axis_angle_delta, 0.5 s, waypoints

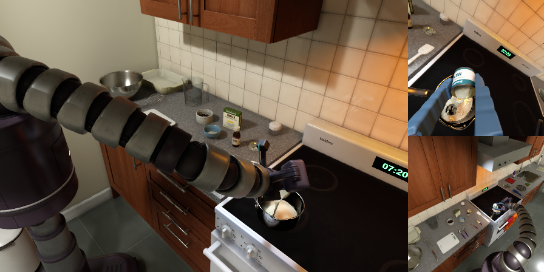R 810 -257 120, 73 40 -55, 68 -47 56, 59. Camera 430 -801 688, 17 82 -55, 98 -21 0

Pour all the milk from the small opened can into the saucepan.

position: -0.8 -1.1 0.3; rotation: 0.62 -0.66 -0.42 14.7; gripper: 5.0
